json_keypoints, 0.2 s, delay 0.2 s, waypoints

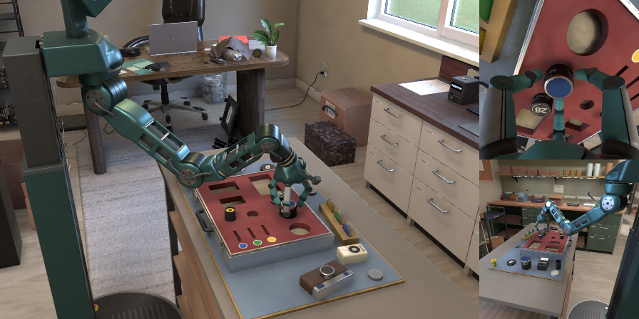R 549 -291 93, -1 0 -100, -100 0 1, 60, tips 0 -38 152, 33 19 152, -33 19 152. Base. Camera 15 -1437 885, 28 85 -45, 95 -32 -1
{"arm": {"points": [549.7, -291.8, 213.4, 588.5, -291.2, 93.1, 508.9, -291.5, 93.8], "thumb": [0.0, -38.1, 151.9], "index": [33.2, 19.1, 152.2], "middle": [-32.7, 18.9, 151.8]}, "base": [0.0, 0.0, 0.000]}

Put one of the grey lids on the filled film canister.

{"arm": {"points": [548.5, -291.3, 227.3, 588.2, -290.8, 107.3, 508.8, -290.4, 107.3], "thumb": [0.0, -37.0, 151.8], "index": [33.4, 19.1, 152.2], "middle": [-32.9, 18.9, 151.8]}}
